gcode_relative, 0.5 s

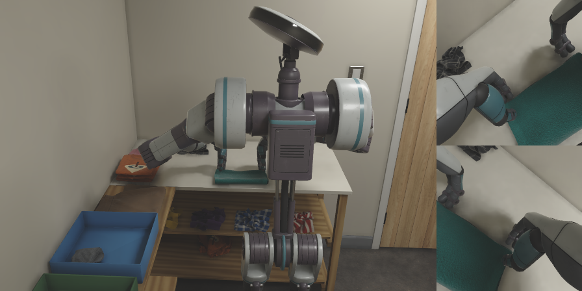R 670 22 842, -40 0 -92, 92 7 -40, 28, tips 21 34 153, 30 82 155, 6 82 154. L 662 240 839, -41 0 -91, -91 8 41, 28, tips 22 -34 153, 30 -82 155, 6 -82 154. Base. Camera -1253 176 1815, 91 4 -41, 4 -100 0

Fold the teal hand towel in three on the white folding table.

T1 G91 G1 X15.4 Y0.5 Z6.7 A0.3 B-6.4 C-0.4 S26.3
T1 M100 (thumb) 0.1 1.2 -0.1
T1 M100 (index) -0.1 -1.0 0.3
T2 G91 G1 X16.5 Y-1.2 Z5.3 A0.4 B-6.7 C0.3 S26.8
